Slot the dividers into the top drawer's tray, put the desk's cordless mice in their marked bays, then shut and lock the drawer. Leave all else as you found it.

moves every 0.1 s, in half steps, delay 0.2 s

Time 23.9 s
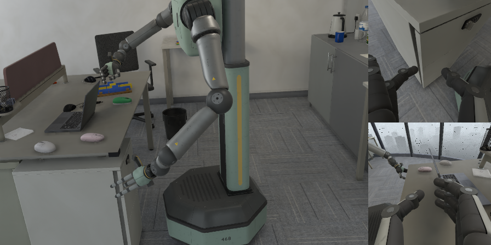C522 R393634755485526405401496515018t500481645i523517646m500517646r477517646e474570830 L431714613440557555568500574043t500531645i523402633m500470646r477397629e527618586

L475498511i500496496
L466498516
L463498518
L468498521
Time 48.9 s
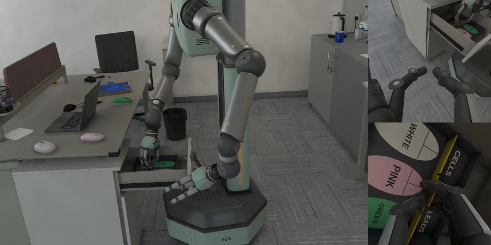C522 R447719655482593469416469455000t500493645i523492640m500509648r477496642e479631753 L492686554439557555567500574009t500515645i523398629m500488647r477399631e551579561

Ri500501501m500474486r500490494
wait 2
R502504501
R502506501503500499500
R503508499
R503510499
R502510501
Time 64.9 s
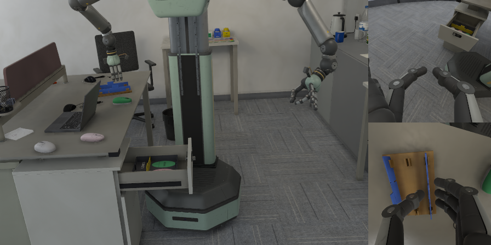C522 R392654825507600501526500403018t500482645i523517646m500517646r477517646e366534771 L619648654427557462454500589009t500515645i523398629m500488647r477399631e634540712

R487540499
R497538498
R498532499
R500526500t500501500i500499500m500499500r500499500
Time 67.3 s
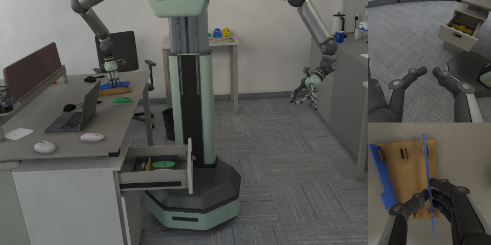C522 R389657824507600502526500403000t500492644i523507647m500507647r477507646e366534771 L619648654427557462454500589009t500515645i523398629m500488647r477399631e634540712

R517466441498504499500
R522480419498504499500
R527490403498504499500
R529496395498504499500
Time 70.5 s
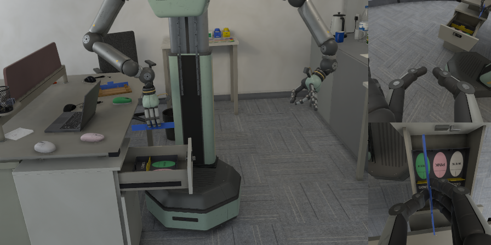C522 R458676670507599489498489401000t500492644i523507647m500507647r477507646e390579720 L619648653427557463454500589009t500515645i523398629m500488647r477399631e634540712

R498586471498504499500e538518469
R497580485e535516474
R496570495497500501500e535514483
R497550501
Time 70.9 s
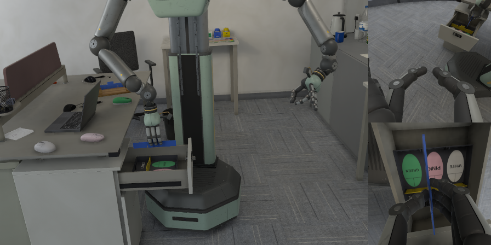C522 R458695663507599488496488401000t500492644i523507647m500507647r477507646e398583713 L619648653427557463454500589009t500515645i523398629m500488647r477399631e634540712

R499530502
hold
R498502503
hold
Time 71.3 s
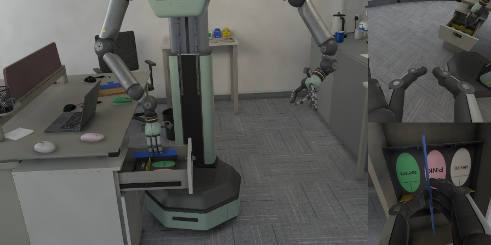C522 R458703663506599487496488401000t500492644i523507647m500507647r477507646e403585712 L619648653427557463454500589009t500515645i523398629m500488647r477399631e634540712

hold
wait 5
R500502504
R498506503
R497512505501502498500
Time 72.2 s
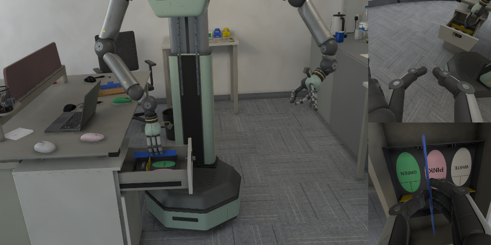C522 R457703663506599487496488401000t500492644i523507647m500507647r477507646e403585712 L619648653427557463454500589009t500515645i523398629m500488647r477399631e634540712

R496518507
R494522510501502498500
R495524509
R493522508501502498500
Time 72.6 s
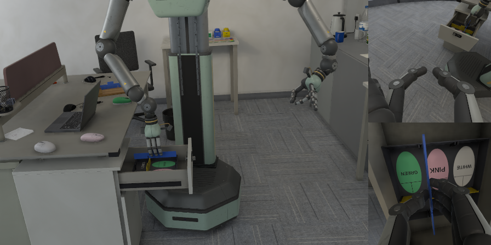C522 R457706664507599488495488401000t500492644i523507647m500507647r477507646e405586712 L619648653427557463454500589009t500515645i523398629m500488647r477399631e634540712

R496518507
R498514503
R501512503
R499512502
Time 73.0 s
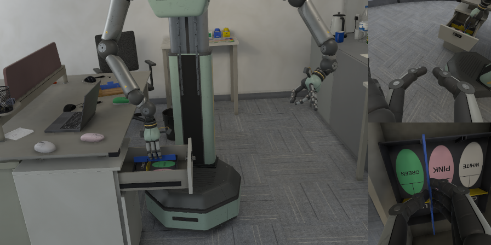C522 R456711665508599489494489401000t500492644i523507647m500507647r477507646e407587712 L619648653427557463454500589009t500515645i523398629m500488647r477399631e634540712

R499512502
R500510500
R499512502
R499516502t500520489i500485492m500483491
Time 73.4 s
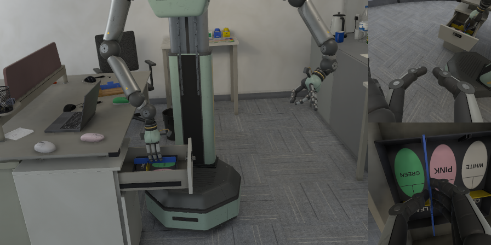C522 R456714665508599489494489401000t500492644i523507647m500507647r477507646e410588711 L619648653427557463454500589009t500515645i523398629m500488647r477399631e634540712

R498520503
R496522503
R496522503500500500500
R496524503t500523487i500486493m500487494r500489496
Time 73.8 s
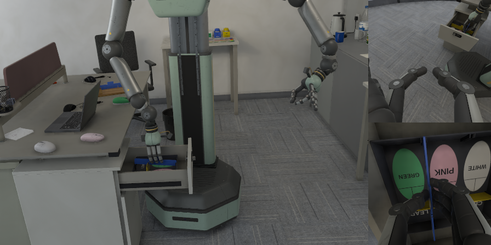C522 R457717665507599488494489401000t500492644i523507647m500507646r477507645e413589710 L619648653427557463454500589009t500515645i523398629m500488647r477399631e634540712

R495528504
R495530504
hold
R494530503
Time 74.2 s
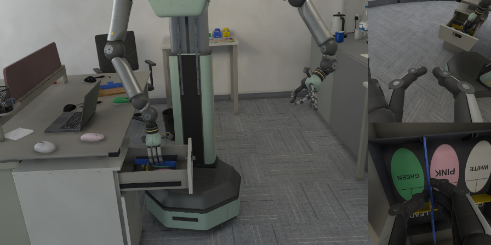C522 R457718665507599488494488401000t500493643i523507647m500507646r477507645e414589710 L619648654427557462454500589009t500515645i523398629m500488647r477399631e634540712

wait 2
R494526503
R494524503
R496518503
R496512503
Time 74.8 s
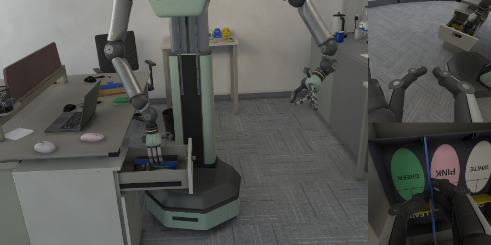C522 R457718665507599488494488401000t500494643i523508647m500507646r477508645e414589710 L619648654427557462454500589009t500515645i523398629m500488647r477399631e634540712

R498506503
R498500503499500497500e493498496
R498496503497498494500
R499492502496498491500
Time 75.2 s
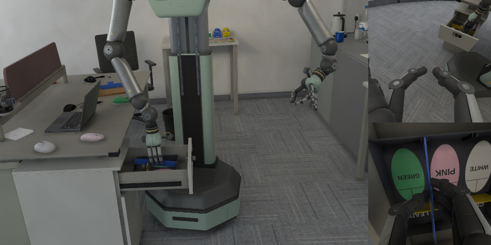C522 R457717665507599488494488401000t500494643i523508647m500508646r477508645e413589710 L619648653427557463454500589009t500515645i523398629m500488647r477399631e634540712

R497490501496498491500
R497488501496498491500
R497490501496500491500
R497492501497500494500
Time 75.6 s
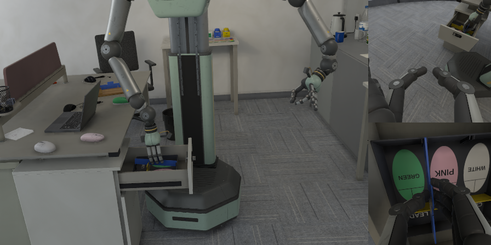C522 R457716666512598486495486401000t500494644i523508648m500508647r477508646e409588712 L619648653427557463454500589009t500515645i523398629m500488647r477399631e634540712

R499494502498500495500
R499496502497500496500
hold
R499500502
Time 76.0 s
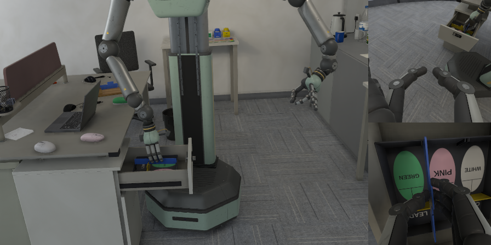C522 R457715665516597484494485401000t500494644i523508648m500508647r477508646e407587713 L619648653427557463454500589009t500515645i523398629m500488647r477399631e634540712

hold
hold
hold
hold
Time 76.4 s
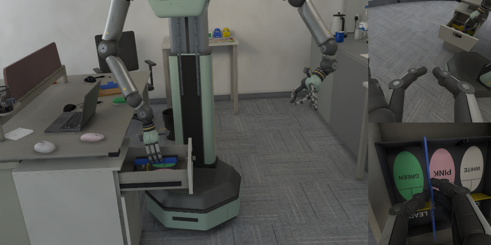C522 R457715665516597483494484401000t500494643i523508647m500508647r477508646e407587713 L619648653427557463454500589009t500515645i523398629m500488647r477399631e634540712

R501502503499498497500
R501504503
R501506503499500497500
R499508502499500497500
R499510502499500497500
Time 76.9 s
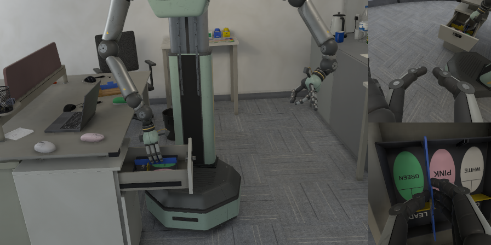C522 R457715666518597483494484402000t500494643i523508647m500508647r477508646e407587713 L619648653427557463454500589009t500515645i523398629m500488647r477399631e634540712

R499512502
R499512502
R499512502
R499510502
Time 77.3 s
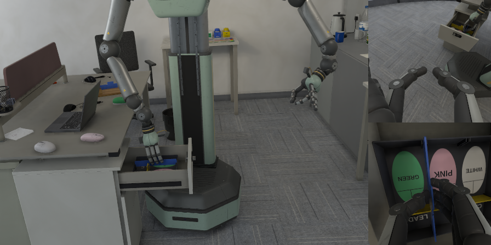C522 R457717665519597483494483402000t500494643i523508647m500508647r477508646e409588713 L619648653427557463454500589009t500515645i523398629m500488647r477399631e634540712

R499510502499500497500
R499512502
R499512502
R499510502
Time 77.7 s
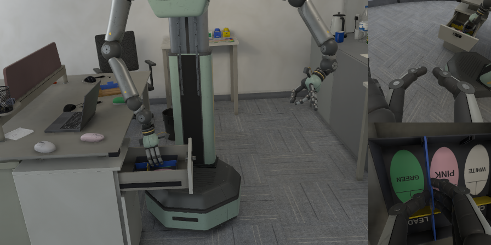C522 R457720665520596482494483402000t500494643i523508647m500508647r477508646e412589712 L619648653427557463454500589009t500515645i523398629m500488647r477399631e634540712

R499508502
R499508502
hold
R500500500
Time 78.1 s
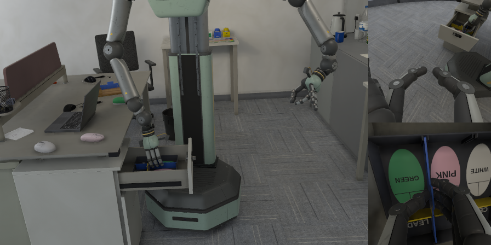C522 R457721665519596482494483402000t500494643i523508647m500508647r477508646e413589712 L619648653427557463454500589009t500515645i523398629m500488647r477399631e634540712

R499500502
hold
hold
hold
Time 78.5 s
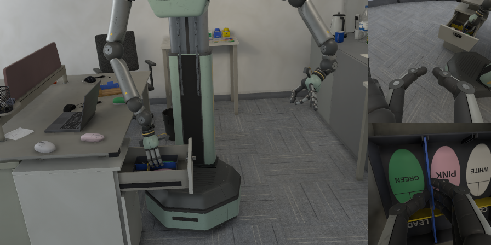C522 R457721665519596482494483402000t500494643i523508647m500508647r477508646e413589712 L619648653427557463454500589009t500515645i523398629m500488647r477399631e634540712

hold
Rt500520488i500485493
R499502502t500510495i500493497m500493497r500494497
Rt500499500i500500501m500500501r500500501
Ri500501500m500501500r500501500
hold
Rt500499500i500501499m500501499r500501499
R499500502m500501500r500501500
R499490502t500494500i500506499m500505500r500505500
R499478502t500489501i500509499m500508500r500509500
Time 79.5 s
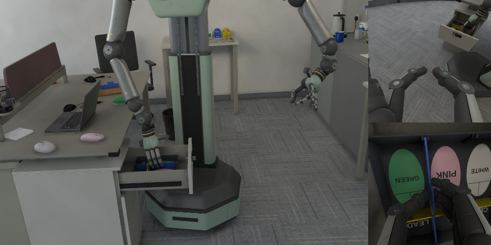C522 R457721666520596482494483402001t500492644i523510648m500510647r477510646e413589712 L619648653427557463454500589009t500515645i523398629m500488647r477399631e634540712

R497460501i500507499r500507500
R497444501500498500500t500494501i500503500m500503500r500503501
R494432506500492500500
R492426514500486500500i500499500r500499500
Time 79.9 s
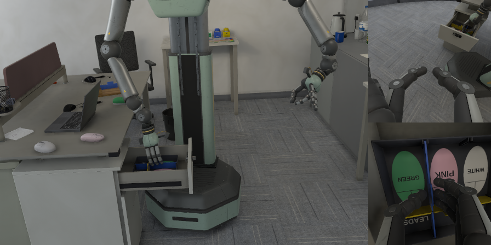C522 R457713666520596482495483402017t500482645i523518647m500517647r477518646e405587715 L619648653427557463454500589009t500515645i523398629m500488647r477399631e634540712

R486426522500478500500e432464510
R482426529502470501500e432458503
R477426533503464499500
R477426537503464499500
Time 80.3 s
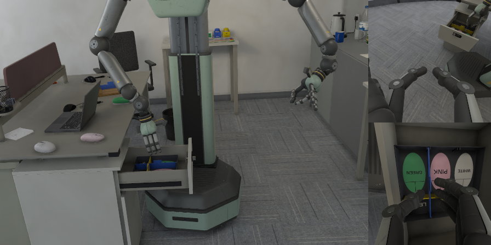C522 R454699669521597485507483402017t500482645i523517647m500517647r477517646e390579718 L619648653427557463454500589009t500515645i523398629m500488647r477399631e634540712

R475428537502464501500
R476430539503462499500
R473434540503462499500
R470440545502462501500
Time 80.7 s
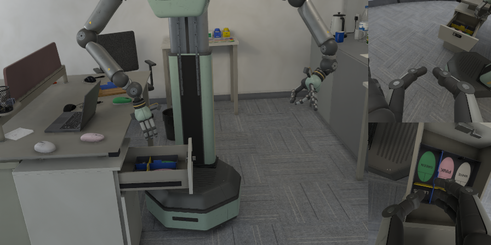C522 R449681678524597494537485409017t500482645i523517647m500517647r477517646e378569720 L619648653427557463454500589009t500515645i523398629m500488647r477399631e634540712

R467448550502462501500
R464454556502462501500
R460464560502462501500
R458470564502462501500
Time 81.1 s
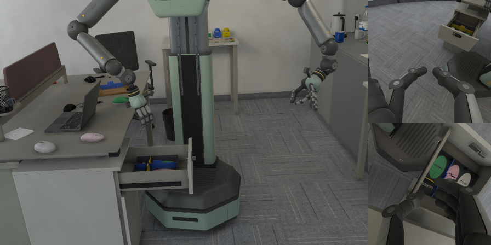C522 R443670687524597501559486421017t500482645i523517647m500517647r477517646e369559723 L619648653427557463454500589009t500515645i523398629m500488647r477399631e634540712

R458476568502464501500
R456478571502464501500e475456520
R456480571502464501500
R457480572502462501500
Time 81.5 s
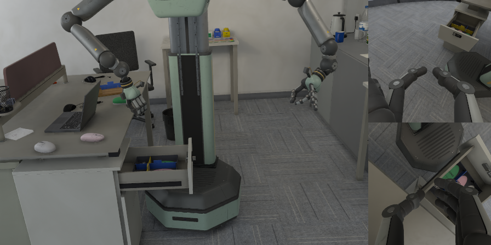C522 R432663704521597510581488443017t500482645i523517647m500517647r477517646e362550728 L619648653427557463454500589009t500515645i523398629m500488647r477399631e634540712

R459480573501462503500
R460480572501464503500
R464480574501464503500
R464482574501462503500
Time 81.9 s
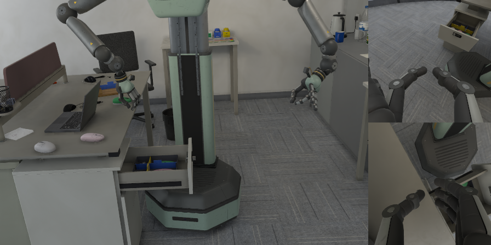C522 R424659717517597515593489465017t500482645i523517647m500517647r477517646e358540735 L619648653427557463454500589009t500515645i523398629m500488647r477399631e634540712

R463482575501462503500
R464482576502462501500
R464486576501462503500
R465488575499464502500
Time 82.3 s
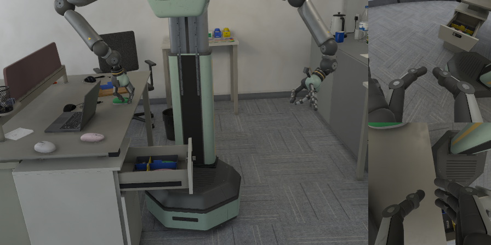C522 R416655733510597520599491493017t500482645i523517647m500517647r477517646e355531742 L619648653427557463454500589009t500515645i523398629m500488647r477399631e634540712

R466490577499464502500
R466490577499462502500
R466492577499462502500
R469496577499462502500
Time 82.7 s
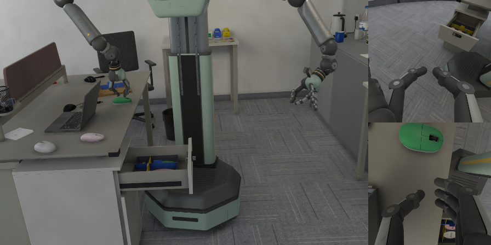C522 R408653750504598522598492521017t500482645i523517647m500517647r477517646e354523748 L619648653427557463454500589009t500515645i523398629m500488647r477399631e634540712

R469496577499462502500
R468496578499462502500
R468496578499462502500
R468496578497462501500
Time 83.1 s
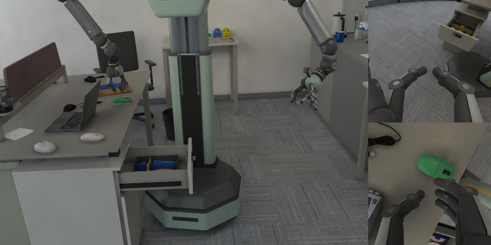C522 R401651767496598521588493547017t500482645i523517647m500517647r477517646e355518751 L619648654427557463454500589009t500515645i523398629m500488647r477399631e634540712

R471496577497462501500
R471494577498462503500
R471494577496462503500
R471496577497462501500
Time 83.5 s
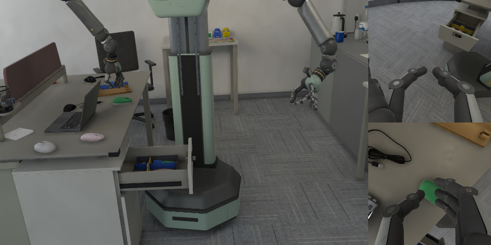C522 R394650784490598518571494570017t500482645i523517647m500517647r477517646e355520754 L619648654427557463454500589009t500515645i523398629m500488647r477399631e634540712

R472496578497462501500
R472496578497462501500
R471496577499464502500
R470496579499464502500
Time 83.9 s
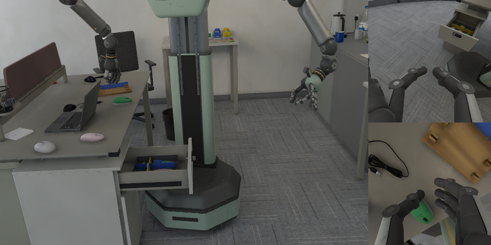C522 R388649802485598513548496588017t500482645i523517647m500517647r477517646e358526758 L619648654427557463454500589009t500515645i523398629m500488647r477399631e634540712

R471494580499462502500
R472496578496462503500
R471496580496464503500e536536550
R471494580499464502500
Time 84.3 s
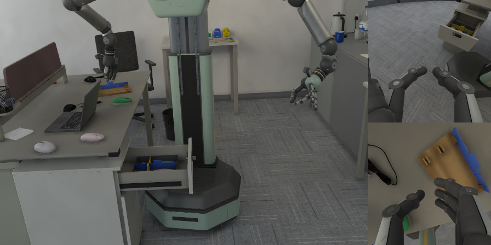C522 R381648821481598505518498598017t500482645i523517647m500517647r477517646e363535764 L619648654427557463454500589009t500515645i523398629m500488647r477399631e634540712

R471494580499462502500
R473496577499462502500e554522564
R474494572499466502500
R475494562499472502500
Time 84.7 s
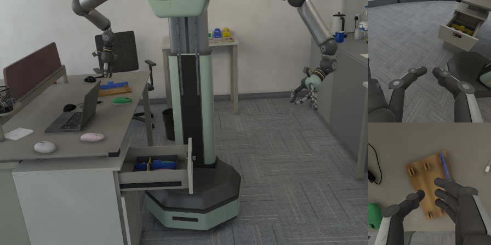C522 R375647836481598499493500600017t500482645i523517647m500517647r477517646e373541777 L619648654427557462454500589009t500515645i523398629m500488647r477399631e634540712

R484498541499480502500
R489498524501490503500
R493498508502496501500
R496498500
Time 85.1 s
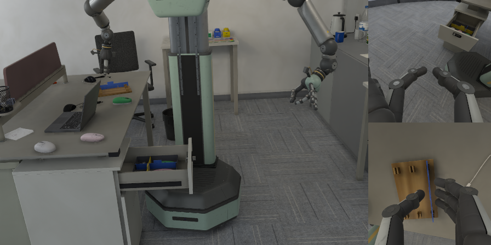C522 R371647848480598494474501597017t500482645i523517647m500517647r477517646e383543787 L619648654427557462454500589009t500515645i523398629m500488647r477399631e634540711

hold
hold
hold
hold
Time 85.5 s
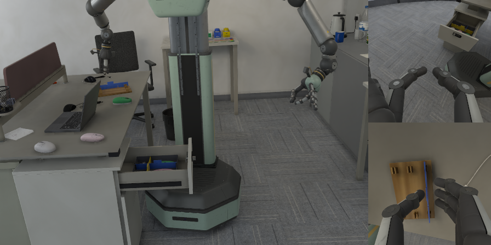C522 R371647849480598495474500597017t500482645i523517647m500517647r477517646e383543787 L619648654427557462454500589009t500515645i523398629m500488647r477399631e634540711

hold
R497500496
hold
R499498497
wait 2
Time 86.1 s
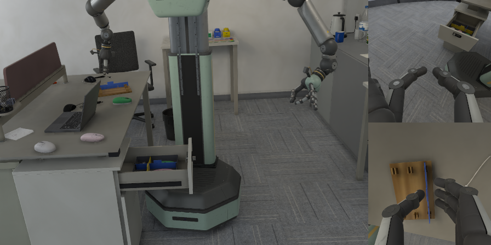C522 R371647848480598495474500597017t500482645i523517647m500517647r477517646e383543787 L619648654427557462454500589009t500515645i523398629m500488647r477399631e634540711

R503504499
R508510498
R514520496
R518530496
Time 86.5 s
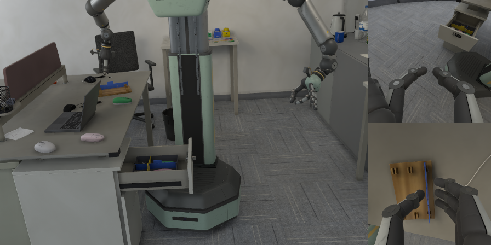C522 R371647848480598495474500597017t500482645i523517647m500517647r477517646e383543787 L619648654427557462454500589009t500515645i523398629m500488647r477399631e634540711

R523538497
R525542496499500502500
R521542496
R513540498
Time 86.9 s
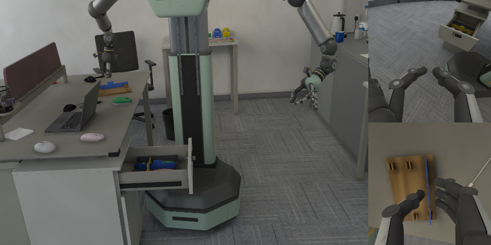C522 R376654848480598494474500596017t500482645i523517647m500517647r477517646e388548789 L619648654427557462454500589009t500515645i523398629m500488647r477399631e634540711

R505538498
R503534499
R500528500
R498524499t500501500i500498500m500498500r500499500
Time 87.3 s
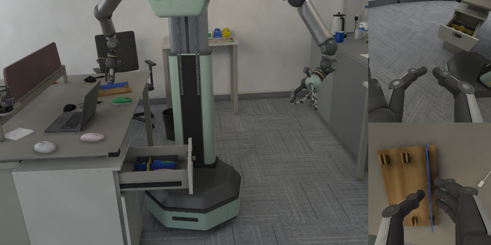C522 R378663847480598494474501596017t500482645i523517647m500517647r477517646e394552791 L619648654427557462454500589009t500515645i523398629m500488647r477399631e634540711

R498518499t500505500i500495500m500494500r500496500
R498510499i500495500
Rt500505500i500495500m500494500r500495500
Rt500505500i500495500m500494500r500495500
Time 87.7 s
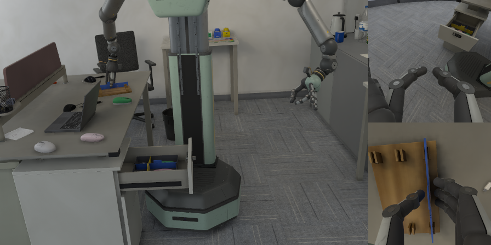C522 R378668847480598494474501596012t500484645i523515647m500514647r477515646e399554792 L619648654427557462454500589009t500515645i523398629m500488647r477399631e634540711

Rt500505500i500495500m500494500r500495500
R499500497t500505500i500495500m500494500r500495500
Rt500505500i500495500r500495500
Rt500501500i500499500m500498499r500500499
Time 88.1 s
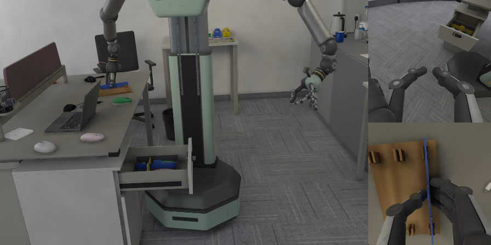C522 R378668848480598494474500596001t500489645i523509647m500508647r477509647e399554792 L619648654427557462454500589009t500515645i523398629m500488647r477399631e634540711

Rt500509495i500496497m500493496r500496498
Rt500518490i500491495m500489494r500492496
Rt500524486i500487494m500485493r500488495
hold
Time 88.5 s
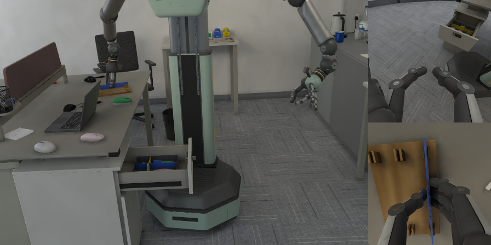C522 R378668847480598494474500596000t500491645i523507646m500507647r477507646e399554792 L619648654427557462454500589009t500515645i523398629m500488647r477399631e634540711

hold
R501492498
R501484498
R497474498
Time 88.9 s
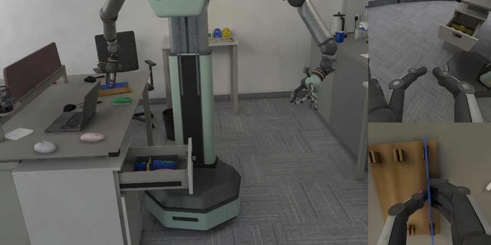C522 R379668848480598494474500597000t500491644i523507646m500506647r477506646e398554792 L619648654427557462454500589009t500515645i523398629m500488647r477399631e634540711

R497462498
R498450499
R501442498
R501446498
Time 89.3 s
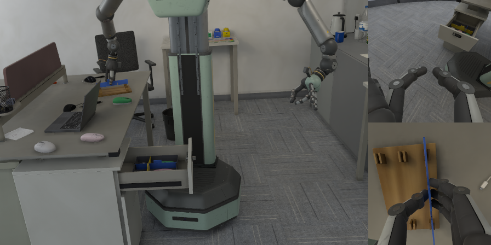C522 R378660848479598494474500597000t500492644i523506646m500506647r477506646e391550790 L619648654427557462454500589009t500515645i523398629m500488647r477399631e634540711

R499456497
R498470499
R498482499
hold
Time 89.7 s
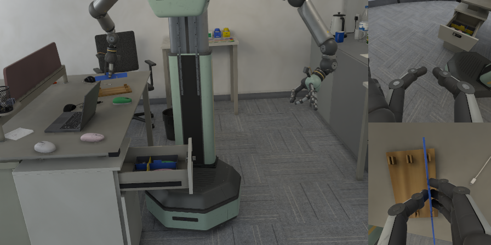C522 R378650848479598494474500596000t500492644i523506646m500506647r477506646e385545788 L619648654427557462454500589009t500515645i523398629m500488647r477399631e634540711

hold
hold
B501500500
B509503502
